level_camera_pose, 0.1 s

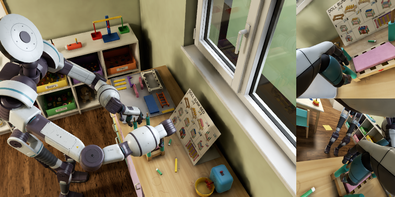R -64 1432 981, 0 100 0, -93 0 38, 34, tips 21 31 153, 34 85 155, 9 86 154. L -156 1431 1185, 0 100 0, -85 0 -52, 35, tips 22 -31 153, 33 -85 155, 9 -86 154. Base. Camera 1564, -3 71 70, 100 5 0
R484858495500600500407500538034t500500500i500500500m500500500 L461858546500600500415500448035t500500500i500500500m500500500 B500500500

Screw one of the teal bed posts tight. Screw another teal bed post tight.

R484858495500600500407500538024t500505500i500494500m500492500 L461858546500600500415500448022t500492500i500505499m500508500
